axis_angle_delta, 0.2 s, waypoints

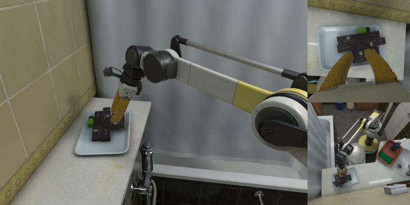R 558 715 65, 6 40 -91, 95 27 18, 38. Camera -160 474 540, 86 11 -49, 14 -99 1

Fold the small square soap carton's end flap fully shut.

position: 0.1 -0.3 -2.6; rotation: 0.48 -0.88 0.03 0.7; gripper: 3.7
